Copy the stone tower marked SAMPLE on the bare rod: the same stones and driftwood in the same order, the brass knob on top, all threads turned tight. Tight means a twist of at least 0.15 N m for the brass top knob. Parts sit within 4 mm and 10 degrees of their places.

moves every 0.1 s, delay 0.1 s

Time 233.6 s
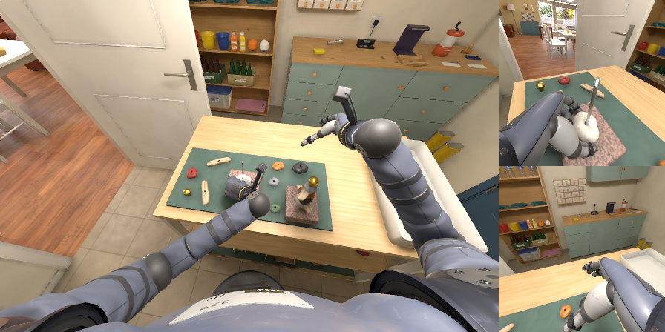C553 R552598351451577541564500577096t515488623i521606624m504606625r487607622l472604602e609611271 L495656344521575562595500467041t515493625i515419625m506455563r490457556l478458551e443631261 E495553

L500501499t500496500i500504500
L500499500t500501500i500499500
Lt500502500i500498500
Lt500503500i500497500
Lt500504500i500496500
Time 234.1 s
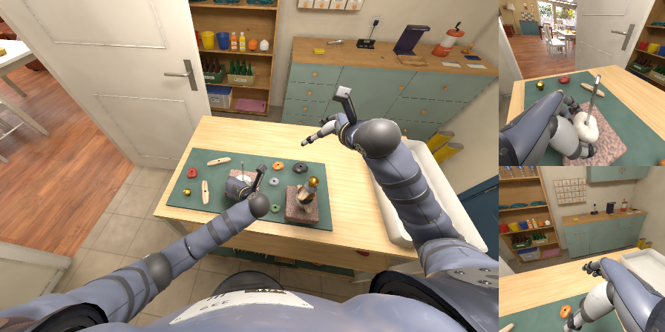C553 R552598351451577541564500577096t515488623i521606624m504606625r487607622l472604602e609611271 L495657344521575562595500467044t515495624i515416625m506455563r490457556l478458551e443631261 E495553

Lt500508500i500490500m500501505r500502504l500502504
Lt500505500m500501506r500501503l500501503
Lt500502500m500500506r500502507l501502506
Lm500500506r500501502l501501502
